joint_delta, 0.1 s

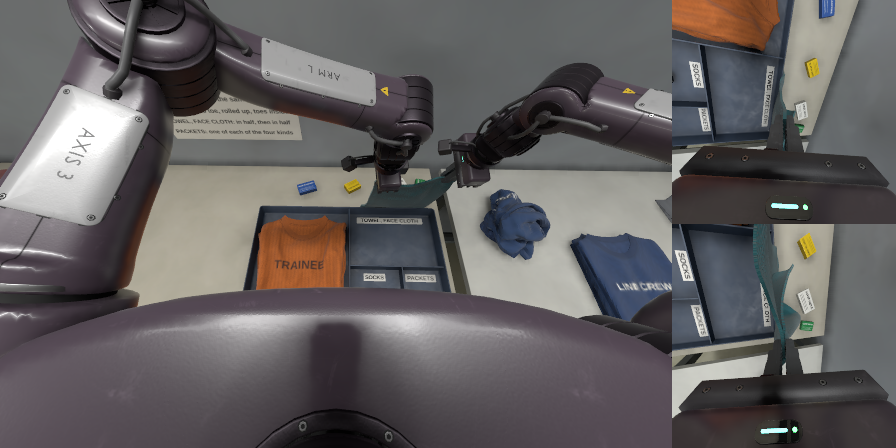R joints 112 67 -119 112 -63 -5 -139, 500 -298 305, 29 7 -95, 95 4 30, 5. L joints 107 -9 -114 83 -62 2 96, 491 -124 298, 30 -7 -95, 95 6 30, 3. Torso joints 912. Base. Head 0 63. Camera 119 -4 783, 45 0 -89, 0 -100 0

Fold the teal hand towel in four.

R501507501510496497505499 L500496500502496500499497 B500500500 E500500
